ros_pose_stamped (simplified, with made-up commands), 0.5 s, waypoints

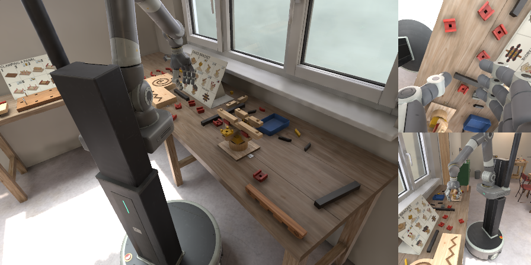R 486 47 236, 6 -1 -100, 99 -11 6, 47, tips 0 -36 176, 30 34 178, 0 34 178, -30 34 178. Base. Camera -518 -621 754, 69 43 -58, 45 -89 -11
pose: {position: {x: 0.4860, y: 0.0471, z: 0.2359}, orientation: {x: 0.746, y: 0.665, z: 0.019, w: 0.025}}
gripper: {position: 0.0474}
thumb: {thumb_x: 0.0000, thumb_y: -0.0362, thumb_z: 0.1756}
index: {index_x: 0.0303, index_y: 0.0342, index_z: 0.1780}
middle: {middle_x: 0.0000, middle_y: 0.0345, middle_z: 0.1782}
ring: {ring_x: -0.0303, ring_y: 0.0342, ring_z: 0.1777}
base: {forward: 0.0000, left: 0.0000, turn_left: 0.000}

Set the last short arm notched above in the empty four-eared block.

pose: {position: {x: 0.5226, y: -0.1129, z: 0.2134}, orientation: {x: 0.586, y: 0.810, z: 0.021, w: 0.017}}
gripper: {position: 0.0477}
thumb: {thumb_x: 0.0000, thumb_y: -0.0363, thumb_z: 0.1756}
index: {index_x: 0.0303, index_y: 0.0343, index_z: 0.1779}
middle: {middle_x: 0.0000, middle_y: 0.0350, middle_z: 0.1780}
ring: {ring_x: -0.0303, ring_y: 0.0338, ring_z: 0.1776}
